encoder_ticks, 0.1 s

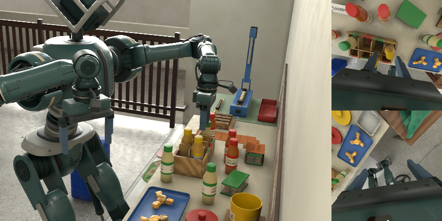R joints 108 72 -85 119 -74 107 -110, 359 -312 259, -1 -1 -100, -35 -94 1, 110. L joints 103 41 -97 102 -80 90 -103, 456 163 188, 0 0 -100, 27 -96 0, 48. Torso joints 366. Base. Camera 1011 -1000 703, -49 80 -35, 84 54 5
3275,2863,1080,3402,1206,3262,800,110,3219,2511,949,3209,1136,3069,870,48,366,0,0,2048

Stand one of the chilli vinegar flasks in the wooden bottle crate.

3275,2862,1080,3402,1206,3262,800,110,3220,2560,953,3168,1132,3091,783,48,366,0,0,2048
